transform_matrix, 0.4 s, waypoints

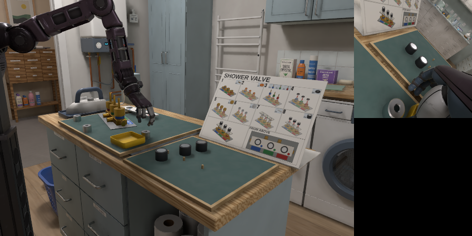R -62 -581 81, 0 0 -100, -82 -57 0, 46, tips 13 10 104, 20 68 105, 5 69 105, -9 34 56, -18 33 51. Base. Camera -1058 -428 372, 93 -26 -27, -27 -96 0
matrix: 0.570 -0.821 0.003 -0.062 -0.821 -0.570 0.000 -0.581 0.002 -0.002 -1.000 0.081; gripper: 0.046; thumb: 0.013 0.010 0.104; index: 0.020 0.068 0.105; middle: 0.005 0.069 0.105; ring: -0.009 0.034 0.056; little: -0.018 0.033 0.051
base: 0.000 0.000 0.000

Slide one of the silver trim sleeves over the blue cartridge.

matrix: 0.570 -0.822 0.002 -0.062 -0.822 -0.570 -0.001 -0.582 0.002 -0.001 -1.000 0.039; index: 0.020 0.069 0.105
